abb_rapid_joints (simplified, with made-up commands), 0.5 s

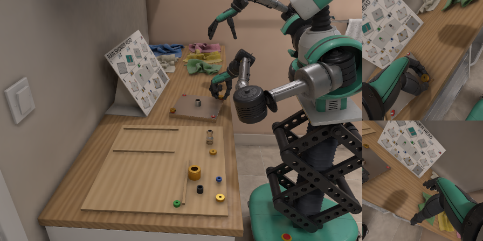R joints 75 99 -35 131 -88 80 -143, 400 -327 239, 0 0 -100, 100 0 0, 96, tips 15 -12 123, 21 106 124, 4 106 125, -13 107 122, -28 104 102. L joints 81 21 -83 120 41 -85 69, 404 -89 36, -1 -1 -100, -90 45 0, 23, tips 14 -30 124, 24 -68 125, 6 -67 124, -10 -41 58, -22 -40 53. Torso joints 211. Base. Camera 446 1185 625, 10 -87 -49, -100 -10 -3
T_ROB_R: MoveAbsJ [75.0,98.8,-34.8,131.4,-88.0,80.5,-143.3], v10, fine, tool0;
T_ROB_R: g_MoveTo 96.0;
T_ROB_R: Set_thumb [15.0,-12.0,123.1];
T_ROB_R: Set_index [21.1,105.7,124.2];
T_ROB_R: Set_middle [4.0,106.3,125.3];
T_ROB_R: Set_ring [-12.5,106.7,121.6];
T_ROB_R: Set_little [-28.1,104.4,102.2];
T_ROB_L: MoveAbsJ [80.6,21.1,-82.7,119.7,40.7,-84.9,68.9], v10, fine, tool0;
T_ROB_L: g_MoveTo 22.6;
T_ROB_L: Set_thumb [14.3,-29.5,123.7];
T_ROB_L: Set_index [24.5,-67.7,125.4];
T_ROB_L: Set_middle [6.1,-66.6,124.3];
T_ROB_L: Set_ring [-9.8,-40.8,58.4];
T_ROB_L: Set_little [-21.8,-39.8,52.9];
Set_torso [211.1];
Set_base [0.0,0.0,0.0];

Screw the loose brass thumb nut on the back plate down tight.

T_ROB_R: MoveAbsJ [74.9,98.6,-34.8,131.4,-88.1,80.5,-143.2], v10, fine, tool0;
T_ROB_L: MoveAbsJ [83.3,20.4,-85.2,119.5,41.3,-85.6,73.7], v30, fine, tool0;
T_ROB_L: g_MoveTo 1.8;
T_ROB_L: Set_thumb [17.8,-53.6,115.6];
T_ROB_L: Set_index [21.8,-54.1,121.7];
T_ROB_L: Set_middle [6.1,-55.5,121.0];
T_ROB_L: Set_ring [-9.7,-40.8,63.4];
T_ROB_L: Set_little [-20.2,-38.8,56.2];
